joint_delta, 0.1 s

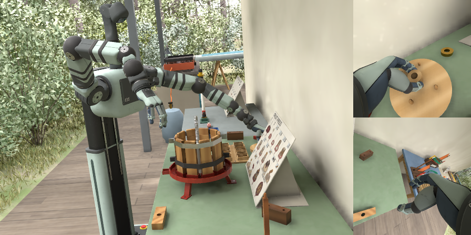R joints 151 35 17 88 44 -14 -25, 576 -399 385, 0 0 -100, 92 -39 0, 57, tips 13 4 104, 20 74 105, 5 74 105, -8 34 55. L joints 68 49 65 44 3 -11 -34, 627 451 32, 24 -42 -87, -87 -50 0, 28, tips 13 -18 104, 20 -58 105, 5 -60 105, -9 -34 54. Torso joints 755. Base. Camera 1293 -1326 686, -55 80 -24, 83 54 -10

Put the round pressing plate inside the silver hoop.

R500500500500500500500501t500499500i500500500m500500500r499500500 L500500500500500500500485t501486497i499505499m500506499r500500498 B500500500
